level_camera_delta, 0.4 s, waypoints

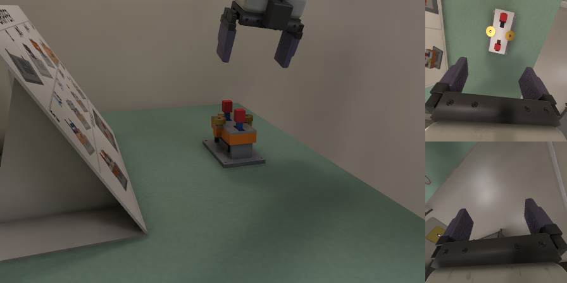R 368 -57 733, -12 99 -8, 15 10 98, 94. L 67 70 623, -20 95 24, 94 12 31, 93. Base. Camera 264, 0 33 94, 100 -1 0

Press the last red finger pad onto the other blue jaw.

done
